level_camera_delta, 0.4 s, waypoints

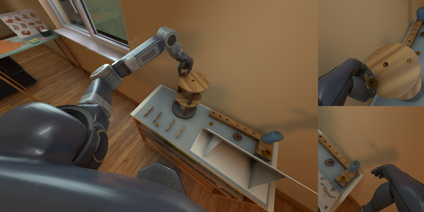R 666 424 34, 0 100 0, 39 0 92, 96, tips 15 -12 123, 21 106 124, 4 106 125, -13 107 122, -28 104 102. L 142 401 509, 0 100 0, -91 0 -41, 10, tips 10 -29 124, 19 -63 126, 7 -45 69, -10 -42 62, -21 -41 56. Base. Head 23 55. Camera 724, 0 82 57, 100 0 0

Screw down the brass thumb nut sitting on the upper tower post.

R500500500500500500500 L500501500500500500490t497485498i505515497m500500500r500500499l500500500 B500500500
